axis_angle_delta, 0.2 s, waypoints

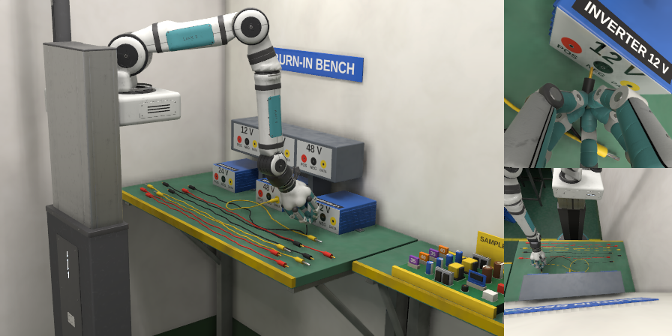R 541 -264 53, 62 -3 -78, -28 -94 -19, 7, tips 0 -12 145, 10 -4 145, 7 8 145, -6 10 145, -11 -4 146. Base. Camera -895 -1759 752, 60 76 -25, 78 -62 1

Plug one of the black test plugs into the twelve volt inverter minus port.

position: 0.0 0.0 0.0; rotation: 0.00 0.10 -1.00 7.7; gripper: 0.0; thumb: 0.0 0.2 -0.1; index: -0.5 0.2 -0.3; middle: -0.2 -0.3 -0.2; ring: 0.2 -0.5 -0.3; little: 0.6 0.3 -0.3
base: 0.0 0.0 0.0
